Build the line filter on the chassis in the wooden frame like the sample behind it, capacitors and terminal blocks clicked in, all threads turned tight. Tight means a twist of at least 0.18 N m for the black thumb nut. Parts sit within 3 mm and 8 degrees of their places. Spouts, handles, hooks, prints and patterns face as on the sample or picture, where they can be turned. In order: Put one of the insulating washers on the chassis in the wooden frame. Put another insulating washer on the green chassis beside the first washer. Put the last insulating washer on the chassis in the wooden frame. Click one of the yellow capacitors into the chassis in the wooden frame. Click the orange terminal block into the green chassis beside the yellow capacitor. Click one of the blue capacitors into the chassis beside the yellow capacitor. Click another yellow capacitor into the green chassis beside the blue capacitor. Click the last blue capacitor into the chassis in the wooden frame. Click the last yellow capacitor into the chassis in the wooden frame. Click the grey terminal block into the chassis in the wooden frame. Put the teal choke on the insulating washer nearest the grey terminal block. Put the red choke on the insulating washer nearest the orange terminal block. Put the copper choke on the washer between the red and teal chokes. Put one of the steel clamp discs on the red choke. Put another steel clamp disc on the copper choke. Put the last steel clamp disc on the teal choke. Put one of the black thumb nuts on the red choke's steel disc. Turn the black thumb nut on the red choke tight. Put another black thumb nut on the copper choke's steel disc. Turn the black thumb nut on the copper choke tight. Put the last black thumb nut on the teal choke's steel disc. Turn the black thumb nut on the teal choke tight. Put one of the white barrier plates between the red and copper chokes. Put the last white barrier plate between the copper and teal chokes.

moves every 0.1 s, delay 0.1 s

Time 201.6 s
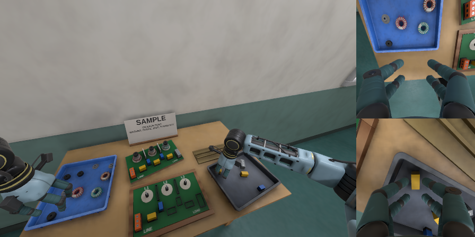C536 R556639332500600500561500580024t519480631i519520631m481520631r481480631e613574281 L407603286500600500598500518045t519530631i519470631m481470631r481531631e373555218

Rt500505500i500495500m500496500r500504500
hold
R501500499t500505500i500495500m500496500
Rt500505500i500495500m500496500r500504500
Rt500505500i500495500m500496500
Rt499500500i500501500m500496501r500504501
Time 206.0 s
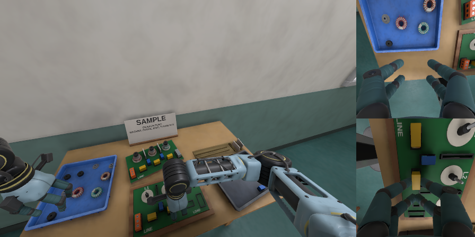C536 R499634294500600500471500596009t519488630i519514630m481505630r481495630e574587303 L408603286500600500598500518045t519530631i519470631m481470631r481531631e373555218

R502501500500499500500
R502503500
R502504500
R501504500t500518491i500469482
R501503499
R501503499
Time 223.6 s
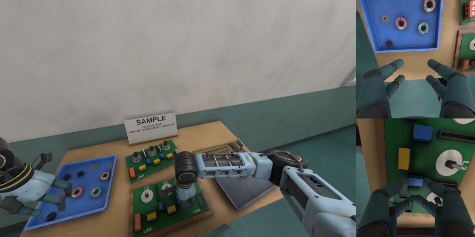C536 R506638303500600500458500591019t519483630i519518630m481505626r481495626e582585301 L407603286500600500598500518045t519530631i519470631m481470631r481531631e373555218

Rt500498500i500503500m500503500r500498500
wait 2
Rt500498500i500501500m500502500r500498500
Ri500499500
Rm500504501r500495501
Ri500501500m500509502r500490502
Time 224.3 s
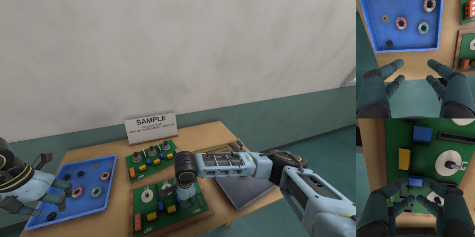C536 R506637303500600500458500591027t519479630i519521630m481509627r481491627e582585302 L407603286500600500598500518045t519530631i519470631m481470631r481531631e373555218

Rm500510503r500489503
hold
R501496500t500499501i500501501m500506502r500494502
R501490500m500504502
R501485500m500504501r500497501
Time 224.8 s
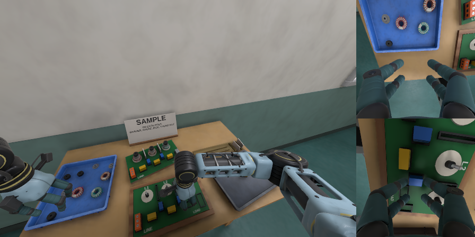C536 R506637303500600500458500591028t519478630i519522630m481519630r481480630e582585302 L407603286500600500598500518045t519530631i519470631m481470631r481531631e373555218

R501482499i500501500
R504485500t500503499i500496499m500496499r500503499
R510491502500501500500t500510497i500486496m500485496r500514496
R522496506500504500500t500504499i500494499m500495499r500506499
R536499511500506500500t500510497i500484495m500486495r500515495
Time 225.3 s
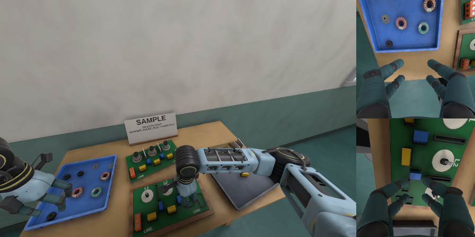C536 R507631303500600500459500591022t519481630i519519630m481518630r481481630e584582302 L408603286500600500598500518045t519530631i519470631m481470631r481531631e373555218

R549500515500509500500t500496502i500506502m500506502r500494502
R558500518500510500500
R563500519500511500500
R564500520500511499500
R564499520500511499500
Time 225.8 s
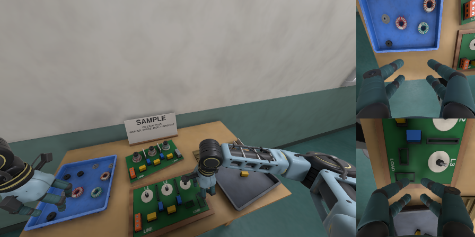C536 R528631310499600500471500596022t519480631i519519631m481518630r481482630e602577292 L407603286500600500598500518045t519530631i519470631m481470631r481531631e373555218

R564499520500512499500
R564500520500512499500
R564500520500512499500
R564500520500511499500m500501500
R564499520500511500500
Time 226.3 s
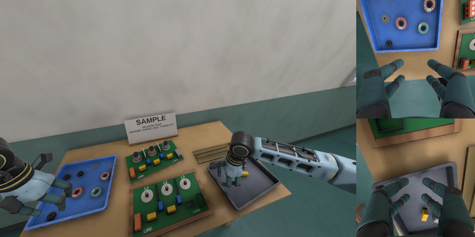C536 R556631319500600500488500599024t519480631i519520631m481519631r481480631e618567275 L407603286500600500598500518045t519530631i519470631m481470631r481531631e373555218

R562499520501511500500
R558499518501511499500
R548500515501509499500
R535499511500506499500
R521499506500503499500
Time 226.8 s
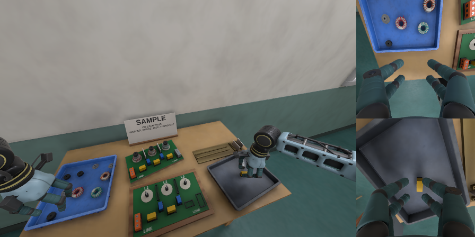C536 R582631328499600500505500600024t519480631i519520631m481520631r481480631e623560265 L407603286500600500598500518045t519530631i519470631m481470631r481531631e373555218

R510499502
hold
hold
hold
hold
hold
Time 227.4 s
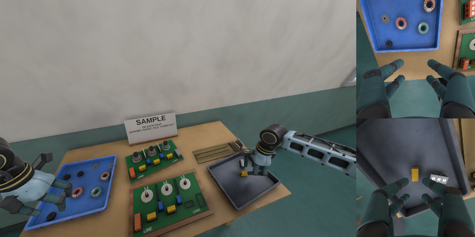C536 R588631329500600500507500600024t519480631i519520631m481520631r481480631e623560264 L407603286500600500598500518045t519530631i519470631m481470631r481531631e373555218

R499500499
hold
hold
R499499499
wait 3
R500506499
R500512498
R500516498
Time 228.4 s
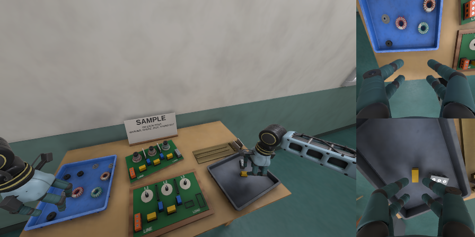C536 R587632329500600500507500600024t519480631i519520631m481520631r481480631e623560264 L407603286500600500598500518045t519530631i519470631m481470631r481531631e373555218

R500516498
R500514499
R500511499
R500507499
R500504499
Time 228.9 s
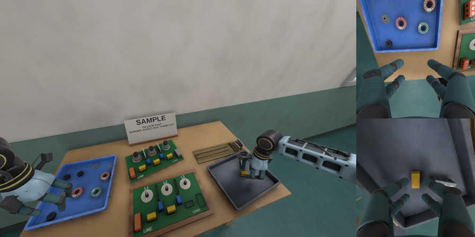C536 R587638329500600499507501600024t519480631i519520631m481520631r481480631e623561265 L407603286500600500598500518045t519530631i519470631m481470631r481531631e373555218

hold
hold
hold
Rt500506500i500495500m500496500r500504500
hold
Rt500506500i500495500m500496500r500504500
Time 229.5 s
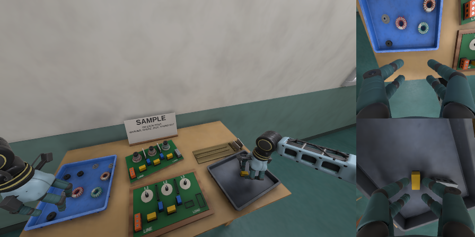C536 R587639329500600500507500600020t519482631i519518631m481519631r481481631e622562265 L407603286500600500598500518045t519530631i519470631m481470631r481531631e373555218

Rt500506500i500495500m500496500r500504500
Rt500506500i500495500m500496500r500504500
Rt500500499i500500499m500496500r500504500
Ri500500499m500496500r500504500
Rm500496500r500504500
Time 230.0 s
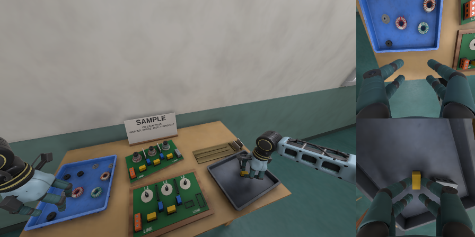C536 R587639329500600500507500600013t519487632i519516632m481513631r481487631e623562265 L407603286500600500598500518045t519530631i519470631m481470631r481531631e373555218

Rm500496500r500504500
Rm500496500r500504500
Rm500496500r500504500
Rm500496500r500504500
Ri500499500m500499500r500501500
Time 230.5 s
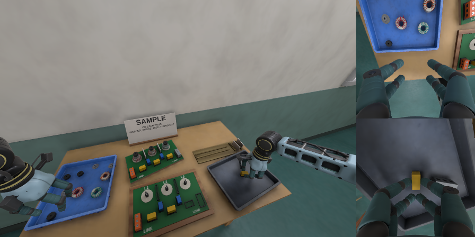C536 R587639329500600500507500600014t519486631i519516631m481507631r481493631e622562265 L407603286500600500598500518045t519530631i519470631m481470631r481531631e373555218

Rt500508497i500487495m500489494r500511494
Rt500515493i500476489m500478487r500522487
Rt500520490i500470483m500472481r500528481
hold
Rt500518491
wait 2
R500495499
R499489499
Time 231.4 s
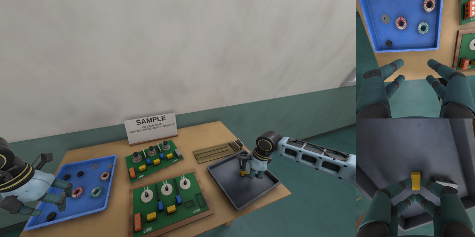C536 R587639329500600500507500600009t519488630i519514630m481505630r481495630e622562265 L407603286500600500598500518045t519530631i519470631m481470631r481531631e373555218

R495480497
R489474494500498500500
R477476489500496500500
R466481485500495500500
R455489480500493500500
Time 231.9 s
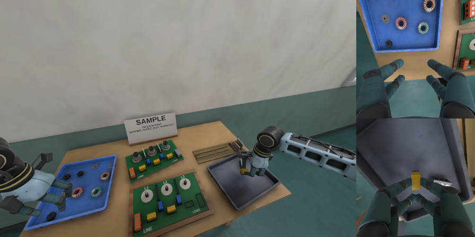C536 R584631328500600500505500600009t519488630i519514630m481505630r481495630e623560264 L407603286500600500598500518045t519530631i519470631m481470631r481531631e373555218

R448495477500492501500
R444499476500492501500e491512521
R444500475500492501500e488512525
R444499475500492500500
R444499475499491500500
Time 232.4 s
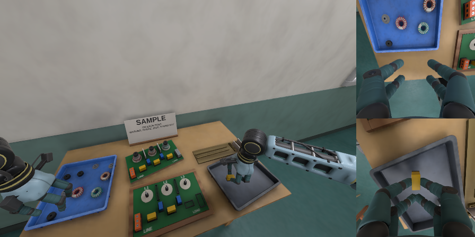C536 R561629318500600501494499600009t519488630i519514630m481505630r481495630e620564271 L407603286500600500598500518045t519530631i519470631m481470631r481531631e373555218

R444500475499491500500
R444500475500491501500
R444500475500492501500
R445500475500492501500
R448504477500492501500
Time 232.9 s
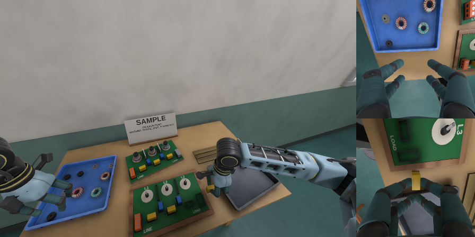C536 R536629308501600500481500598009t519488630i519514630m481505630r481495630e609573286 L407603286500600500598500518045t519530631i519470631m481470631r481531631e373555218

R454509480500493501500
R466513485500495501500
R478514489500496501500
R489509493
hold
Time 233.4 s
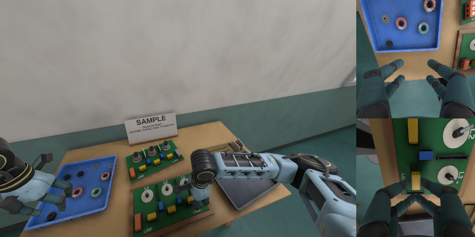C536 R518633300500600500471500596009t519488630i519514630m481505630r481495630e594582296 L408603286500600500598500518045t519530631i519470631m481470631r481531631e373555218

hold
R501500500
R501500500
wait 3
R502500499
hold
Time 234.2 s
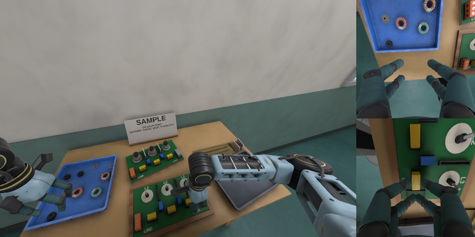C536 R517634299500600500470500596009t519488630i519514630m481505630r481495630e593583297 L407603286500600500598500518045t519530631i519470631m481470631r481531631e373555218

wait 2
R501500500
R501501500
R501503500
R501503499
R501503499
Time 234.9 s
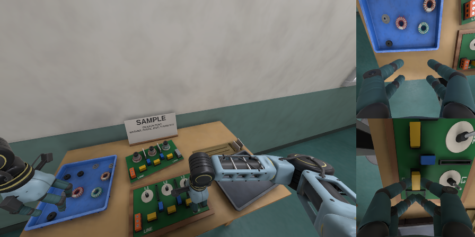C536 R517635300500600500470500596009t519488630i519514630m481505630r481495630e593583296 L407603286500600500598500518045t519530631i519470631m481470631r481531631e373555218

R501504499
R501504499
R501504499
hold
hold
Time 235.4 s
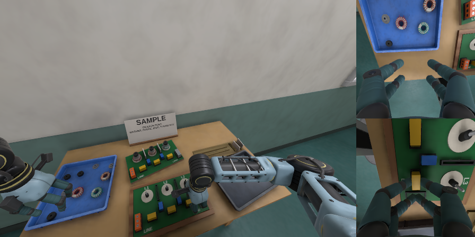C536 R517637299500600500470500596009t519488630i519514630m481505630r481495630e594584296 L407603286500600500598500518045t519530631i519470631m481470631r481531631e373555218

hold
R501502499t500521489i500467479m500469478r500530478
R501505499t500526485i500460471m500464470r500536470
R501507499t500527484i500460470m500463468r500537468
R501510499
R501512499i500460470
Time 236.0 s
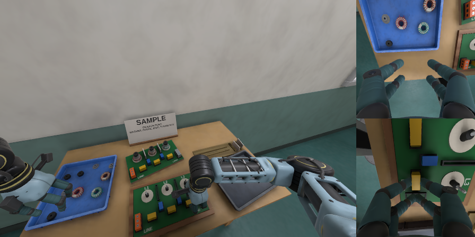C535 R517638300499600500470499596008t519488629i519513630m481505630r481495630e594584296 L407603286500600500598500518045t519530631i519470631m481470631r481531631e373555218

R501514499
R501515499e497502501
hold
R501511500
R501507500
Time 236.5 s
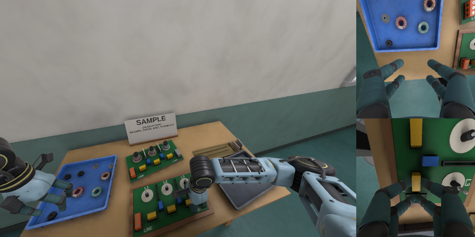C535 R517638300498600501470499595008t519489628i519513629m481505630r481495630e594584296 L407603287500600500598500518045t519530631i519470631m481470631r481531631e373555219

R501503500
R501501500
R501500499
hold
hold
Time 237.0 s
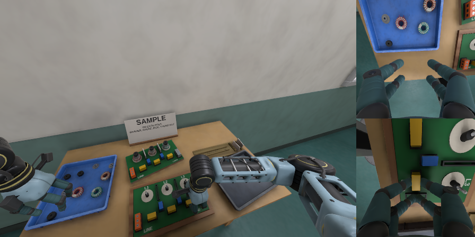C535 R517637300499600500470500596008t519489629i519513629m481505630r481495630e594583296 L407603286500600500598500518045t519530631i519470631m481470631r481531631e373555219

R501499499
R501498500500500499500
hold
R501498499
R501498499
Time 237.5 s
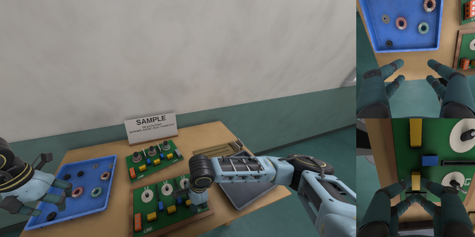C536 R517637299500600500470500596008t519488629i519513629m481505630r481495630e594583296 L407603286500600500598500518045t519530631i519470631m481470631r481531631e373555218

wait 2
Rt500515493i500477488m500478486r500522486
Rt500501500i500501500m500499500r500499500
Rt500498500i500502500m500502500r500498500
Rt500497500i500502500m500503500r500498500
hold
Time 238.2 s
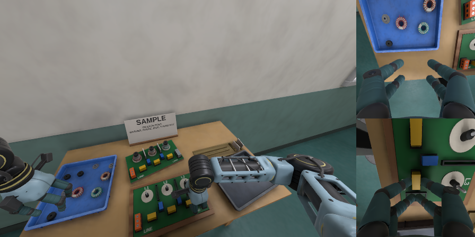C536 R517637299500600500470500596014t519486630i519516630m481507630r481493630e593583296 L407603286500600500598500518045t519530631i519470631m481470631r481531631e373555218

hold
Ri500502500m500502500r500498500
Rt500501500
Ri500501500m500505500r500494500
Rt500499501i500499501m500508501r500492501
Rt500497501r500492501
Ri500500501
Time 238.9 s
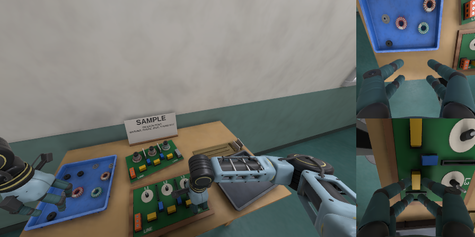C536 R517637299500600500471500596016t519485630i519518630m481513630r481488630e593583296 L407603286500600500598500518045t519530631i519470631m481470631r481531631e373555218

Rm500503500
Rt500499500i500501500m500502500r500498500
R500496499
R500490499t500499500
R501484500
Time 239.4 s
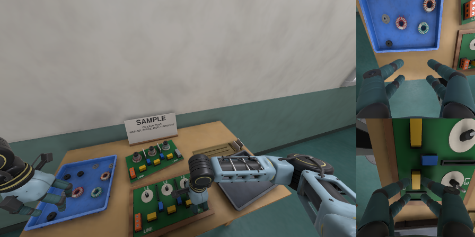C536 R517636299500600500470500596019t519482630i519518631m481518631r481482631e593583296 L407603286500600500598500518045t519530631i519470631m481470631r481531631e373555218

R501481500
R504484501500499500500t500497500i500503500m500503500r500497500
R508490504500497500500
R518496510500493500500
R531499518500488500500
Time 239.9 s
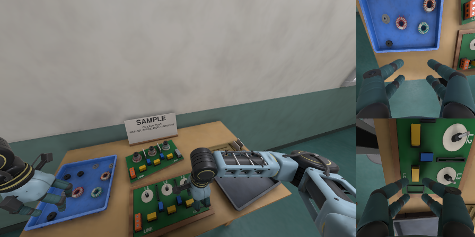C536 R519630300500600500468500595025t519479631i519520631m481520631r481479631e594581297 L407603286500600500598500518045t519530631i519470631m481470631r481531631e373555218

R542500525500483500500
R550500530500480500500
R553500533500478500500
R555500534500478499500
R555499534500477499500
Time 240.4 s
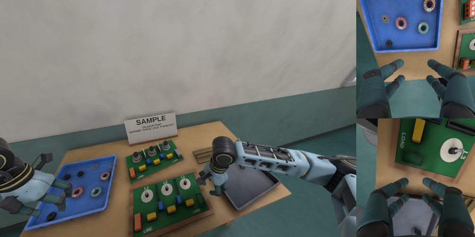C536 R538630313499600500444500583026t519479631i519521631m481521631r481479631e608573287 L407603286500600500598500518045t519530631i519470631m481470631r481531631e373555218

R556500534501477499500
R556499535501477500500
R555500534501477500500
R555500534500477499500
R555500534500477499500
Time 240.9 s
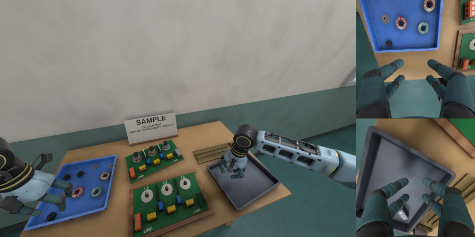C536 R562630328499600500419500558026t519479631i519521631m481521631r481479631e617567276 L407603286500600500598500518045t519530631i519470631m481470631r481531631e373555218

R553499533501478499500
R549499531501479500500
R541501525501483499500
R529504518501487499500
R517505510501492499500
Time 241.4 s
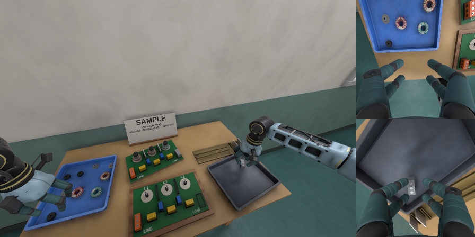C536 R584630342499600499405500531026t519479631i519521631m481521631r481479631e619565274 L407603286500600500598500518045t519530631i519470631m481470631r481531631e373555218

hold
R502501501
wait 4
R499499499
hold
R499499499
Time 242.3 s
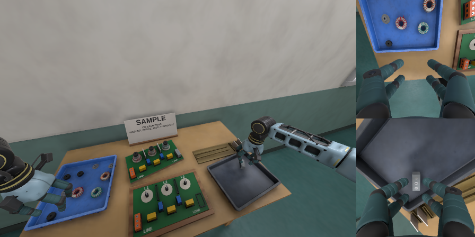C536 R587632344500600500403500526026t519479631i519521631m481521631r481479631e618565274 L407603286500600500598500518045t519530631i519470631m481470631r481531631e373555218

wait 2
R499506499
R499512499
R500516499e498500504
R500516499e498501503
R500513499
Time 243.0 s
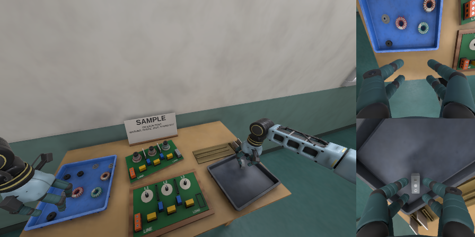C536 R587635344500600500404500526026t519479631i519521631m481521631r481479631e618566275 L407603286500600500598500518045t519530631i519470631m481470631r481531631e373555218

R500510499
R500507499
R500504499
R500502499
hold
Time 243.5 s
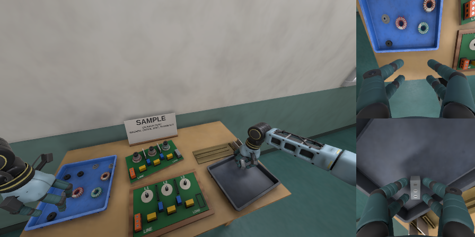C536 R586640344500600500403500526026t519479631i519521631m481521631r481479631e617567276 L407603286500600500598500518045t519530631i519470631m481470631r481531631e373555218

hold
Rt500504500i500495500m500496500r500505500
hold
Ri500495500m500496500
Rt500504500i500495500m500496500r500505500
Ri500495500m500496500r500505500
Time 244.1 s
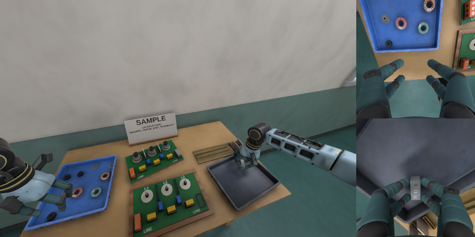C536 R586640344500600500403500526018t519482631i519517631m481518631r481483631e617567276 L407603286500600500598500518045t519530631i519470631m481470631r481531631e373555218

Rt500499500i500498499m500499499r500501499
Rt500507497i500487494m500487495r500512495
Rt500515493i500476487m500476488r500524488
Rt500520490i500470483m500470484r500530483
Rt500519491
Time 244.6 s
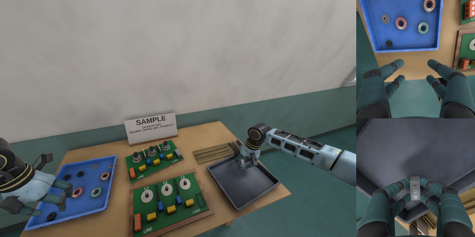C536 R587640344500600500404500526013t519484630i519514630m481515630r481485631e617567276 L407603286500600500598500518045t519530631i519470631m481470631r481531631e373555218

hold
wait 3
R500495499
R499489499
R496480496500499500500
R490473493500497500500
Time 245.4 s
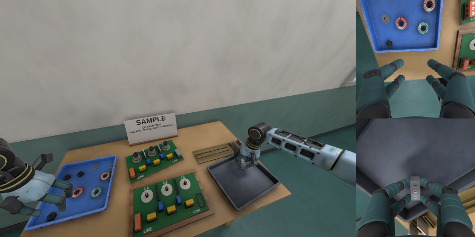C536 R586639344500600500403500526013t519485630i519514630m481515630r481485630e617567275 L407603286500600500598500518045t519530631i519470631m481470631r481531631e373555218

R480474485500495500500
R470480479500493500500
R460489472500490500500
R454495468499488500500
R450499466499488500500
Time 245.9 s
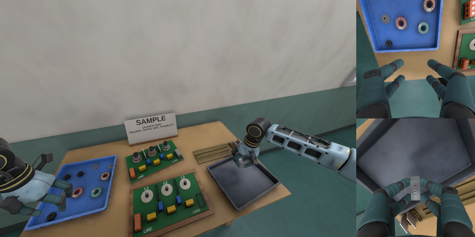C536 R577630337500600501402500518013t519485630i519514630m481515630r481485630e619564274 L407603286500600500598500518045t519530631i519470631m481470631r481531631e373555218

R450500465499488501500
R450500465499487501500
R450500465500487501500
R449500465500487501500e486509520
R450500465500488501500
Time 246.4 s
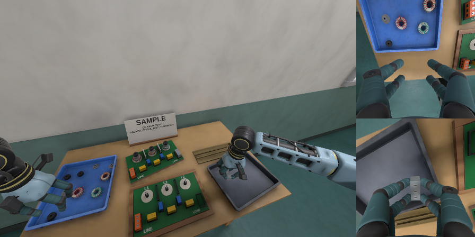C536 R555629322501600500400501499013t519485630i519514630m481515630r481485630e616567278 L407603286500600500598500518045t519530631i519470631m481470631r481531631e373555218

R450499465499487500500
R451500466499487500500
R454505468499488501500
R460510472500490501500
R471513478500493501500
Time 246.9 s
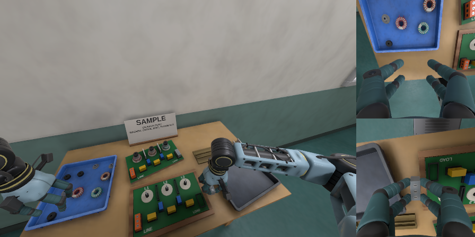C536 R533630308501600500402501480013t519485630i519514630m481515630r481485630e607574289 L407604286500600500598500518045t519530631i519470631m481470631r481531631e373555218

R480513485500495501500
R490509492
hold
hold
hold
